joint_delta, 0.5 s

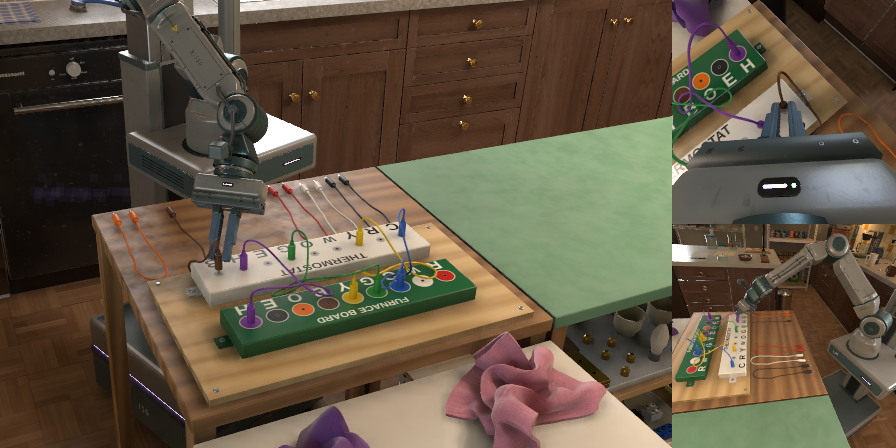R joints -109 -43 -126 97 -87 44 82, 578 -417 70, 37 -53 -76, -82 -57 0, 11. Torso joints 413. Base. Camera 1477 -1138 770, -59 65 -49, 72 69 5

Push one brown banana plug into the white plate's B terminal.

R493488489505478496518489 B500500500
